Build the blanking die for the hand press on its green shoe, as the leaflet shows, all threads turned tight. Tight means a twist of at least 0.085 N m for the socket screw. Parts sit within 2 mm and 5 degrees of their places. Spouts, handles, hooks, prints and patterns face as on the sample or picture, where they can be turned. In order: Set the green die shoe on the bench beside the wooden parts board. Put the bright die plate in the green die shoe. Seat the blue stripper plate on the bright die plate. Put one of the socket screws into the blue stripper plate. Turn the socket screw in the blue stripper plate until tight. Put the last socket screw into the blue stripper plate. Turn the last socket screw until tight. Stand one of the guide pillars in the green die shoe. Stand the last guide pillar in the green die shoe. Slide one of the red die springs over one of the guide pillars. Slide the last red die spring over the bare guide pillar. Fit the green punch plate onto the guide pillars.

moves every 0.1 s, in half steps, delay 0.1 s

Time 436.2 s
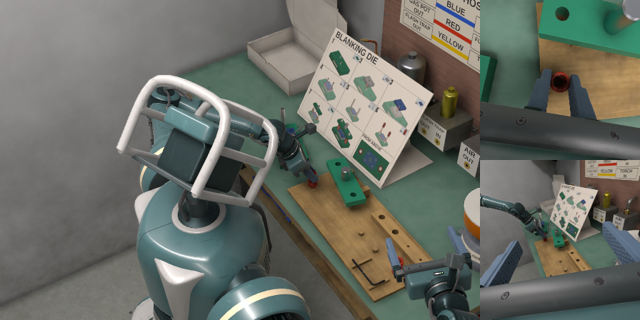C542 R566733446492507599599490509110e530792382 L525805566550586510518501402024e426738573

L496432514499484502500
L492420525498478504500
L486418544498474504500
L480426563499472502500
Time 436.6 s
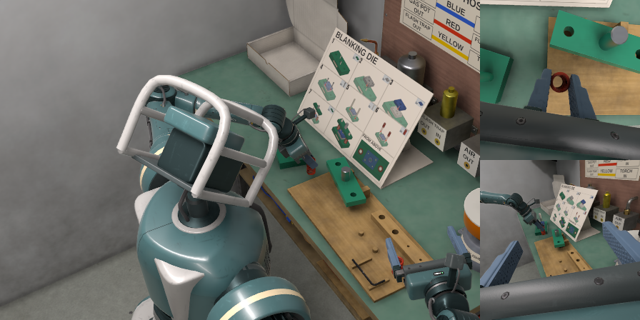C542 R566733446492507599599490509110e530792382 L524791569547587515530500404024e425734573

L476442579499472502500
L473456591499470502500
L470470596502470501500
L471478599502472501500
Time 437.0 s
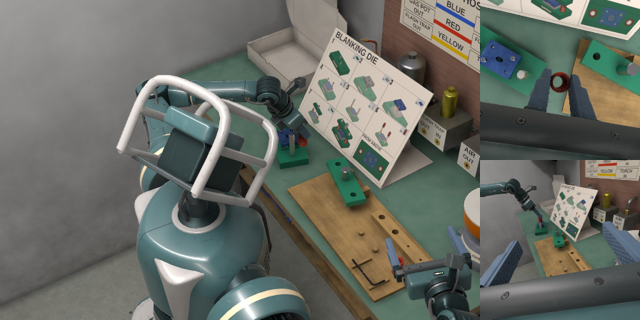C542 R566733446492507599599490509110e530792382 L519778586541588524550500413024e421730573

L468484602502472501500
L469488600503472499500
L471492594503472497500
L475498585503476497500
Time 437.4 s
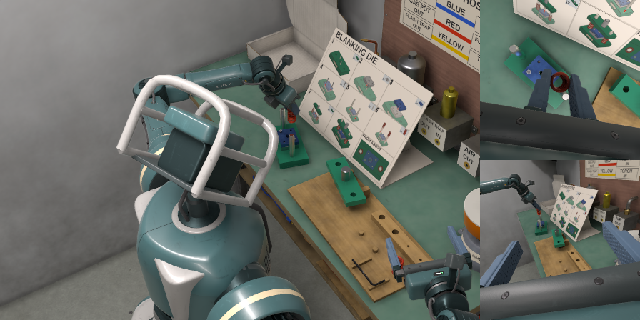C542 R566733446492507599599490509110e530792382 L512774608535588533567501426024e420729572

L479506571503480497500
L482514558503482499500
L487520542503486499500
L491520527503490499500
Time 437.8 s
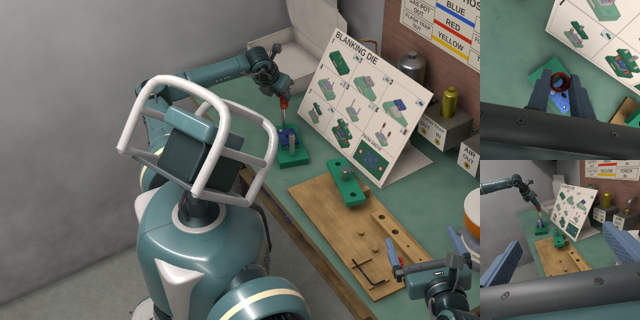C542 R566733446492507599599490509110e530792382 L507775625530587540579501438024e422730573

L495512513
L498504504
hold
hold
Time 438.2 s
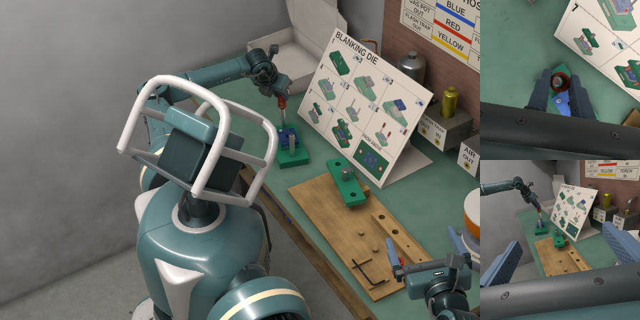C542 R566733446492507599599490509110e530792382 L506778628529586542581501442024e422731573

L501502498503500499500
L501506498
L500508500
L500508500
